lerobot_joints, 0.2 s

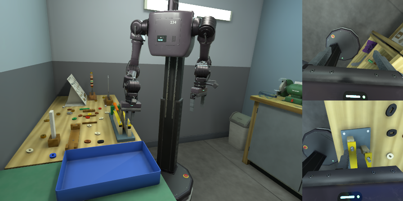R joints -1 8 -25 90 -19 -84 3, 409 -106 875, 6 -7 -100, 66 -75 9, 19. L joints -47 -3 2 135 7 -88 59, 222 241 970, 0 0 -100, 93 -36 0, 110. Torso joints 930. Base. Camera 1208 342 1252, -90 -36 -26, -38 92 5
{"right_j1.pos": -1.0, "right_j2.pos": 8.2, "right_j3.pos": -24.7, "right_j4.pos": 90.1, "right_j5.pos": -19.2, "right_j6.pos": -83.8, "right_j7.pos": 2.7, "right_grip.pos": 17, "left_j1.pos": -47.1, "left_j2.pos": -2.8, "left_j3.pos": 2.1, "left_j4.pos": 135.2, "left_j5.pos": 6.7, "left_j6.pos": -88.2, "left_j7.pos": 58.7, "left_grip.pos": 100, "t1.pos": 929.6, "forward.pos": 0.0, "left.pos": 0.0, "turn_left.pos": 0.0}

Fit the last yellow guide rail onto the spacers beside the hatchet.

{"right_j1.pos": -0.6, "right_j2.pos": 8.6, "right_j3.pos": -25.3, "right_j4.pos": 89.4, "right_j5.pos": -18.9, "right_j6.pos": -83.1, "right_j7.pos": 2.9, "right_grip.pos": 0, "left_j1.pos": -46.9, "left_j2.pos": -2.7, "left_j3.pos": 2.0, "left_j4.pos": 135.1, "left_j5.pos": 6.7, "left_j6.pos": -88.3, "left_j7.pos": 58.8, "left_grip.pos": 100, "t1.pos": 929.4, "forward.pos": 0.0, "left.pos": 0.0, "turn_left.pos": 0.0}
